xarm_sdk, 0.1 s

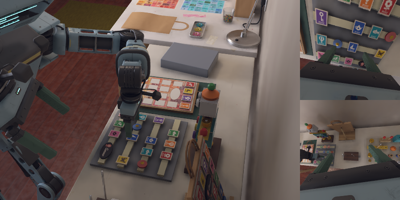R 610 -209 452, 54 36 -76, 50 -87 -5, 110. L 485 220 72, -1 1 -100, 30 -95 -1, 82. Base. Camera 1055 -569 951, -42 66 -62, 85 53 -1
right.set_servo_cartesian([609.6, -209.2, 452.1, -176.0, -40.5, 27.4])
right.set_gripper_position(850)
left.set_servo_cartesian([485.5, 220.2, 71.6, -179.4, 0.1, 17.7])
left.set_gripper_position(636)
base.move(0.0, 0.0, 0.0)

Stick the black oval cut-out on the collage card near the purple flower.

right.set_servo_cartesian([609.8, -209.5, 452.0, -176.1, -40.5, 27.4])
left.set_servo_cartesian([468.1, 170.5, 71.7, -179.5, 0.3, 17.2])
left.set_gripper_position(663)
